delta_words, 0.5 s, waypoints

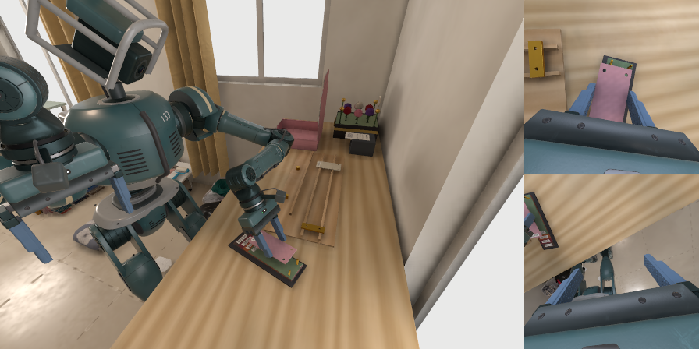R -278 259 263, 0 100 0, -57 0 -82, 110. L 21 506 432, 40 86 -31, -60 0 -80, 57. Base. Camera 563, -1 54 84, 100 3 0

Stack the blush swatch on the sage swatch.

R right 0 L left 4 near 5 cw 1 close 6
